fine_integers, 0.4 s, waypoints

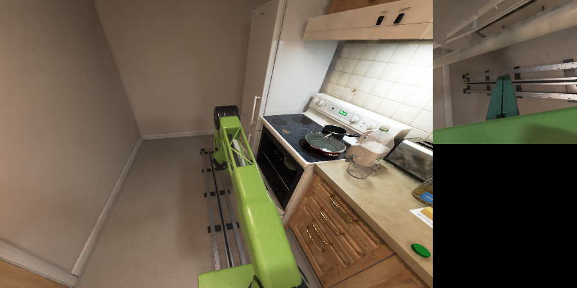R 943 -81 603, 40 -46 -79, -91 -14 -38, 0. Base. Head -9 35. Camera 27 182 1566, 81 -12 -58, -15 -99 0
94303,-8135,60315,21076,-20226,9884,0,0,0,0,-1516,6187

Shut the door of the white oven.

94680,-9665,56871,21299,-19111,9663,0,-3,2,-1,-1523,6188
